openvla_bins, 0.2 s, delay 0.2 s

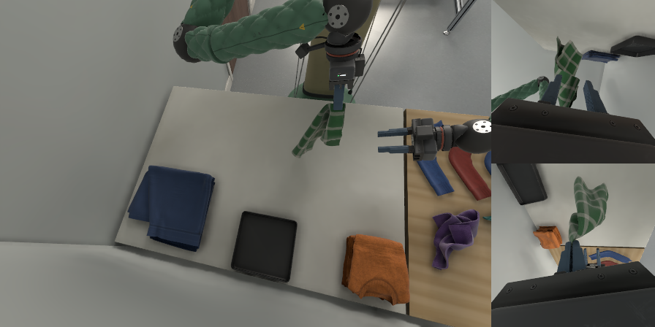R 229 -149 578, 22 66 72, 24 -75 62, 2. L 406 -65 691, -87 2 49, -20 90 -39, 42. Base. Camera 881, -13 -35 -93

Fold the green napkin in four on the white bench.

128 128 128 128 128 128 0 119 134 124 136 114 134 98 128 128 128
